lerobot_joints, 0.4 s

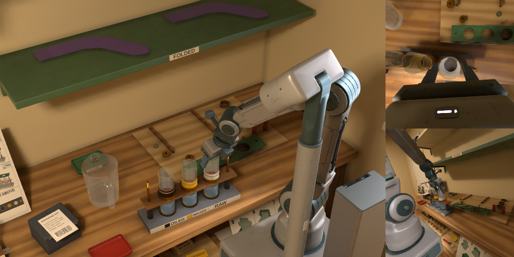R joints -22 -12 2 144 -14 26 28, 372 114 177, 40 6 -91, 14 -99 0, 59. Torso joints 517. Base. Camera -764 872 1328, 68 -41 -60, -53 -85 -1
{"j1.pos": -21.8, "j2.pos": -11.9, "j3.pos": 2.3, "j4.pos": 143.8, "j5.pos": -13.8, "j6.pos": 25.6, "j7.pos": 27.6, "grip.pos": 54, "t1.pos": 516.9, "forward.pos": 0.0, "left.pos": 0.0, "turn_left.pos": 0.0}

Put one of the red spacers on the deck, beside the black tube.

{"j1.pos": -23.2, "j2.pos": -17.9, "j3.pos": -0.2, "j4.pos": 138.9, "j5.pos": -10.0, "j6.pos": 36.8, "j7.pos": 22.4, "grip.pos": 54, "t1.pos": 516.9, "forward.pos": 0.0, "left.pos": 0.0, "turn_left.pos": 0.0}
